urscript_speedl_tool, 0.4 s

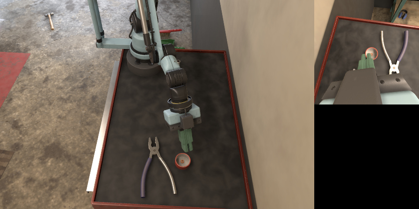R 91 678 350, 18 82 -54, -95 0 -31, 4. Camera 747, 0 80 60, 100 0 0

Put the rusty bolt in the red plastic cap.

speedl(in_tool([0.019, 0.031, 0.033, -0.02, -0.01, 0.05]), a=5)
rq_move(255)
